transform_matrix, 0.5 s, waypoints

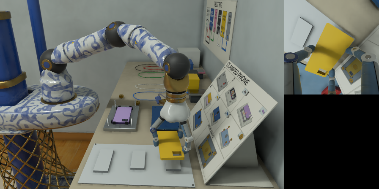R 564 -336 74, 2 0 -100, 100 7 2, 86, tips 0 -57 146, 41 25 146, -42 25 146. Base. Camera 500 -982 505, -5 92 -38, 100 5 -1
matrix: -0.069 0.997 0.016 0.564 0.998 0.069 0.000 -0.336 -0.001 0.016 -1.000 0.074; gripper: 0.086; thumb: 0.000 -0.057 0.146; index: 0.041 0.025 0.146; middle: -0.042 0.025 0.146
base: 0.000 0.000 0.000

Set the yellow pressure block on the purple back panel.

matrix: -0.038 0.999 0.002 0.461 0.999 0.038 0.003 -0.179 0.003 0.002 -1.000 0.089; gripper: 0.071; thumb: 0.000 -0.049 0.146; index: 0.039 0.019 0.146; middle: -0.040 0.020 0.146
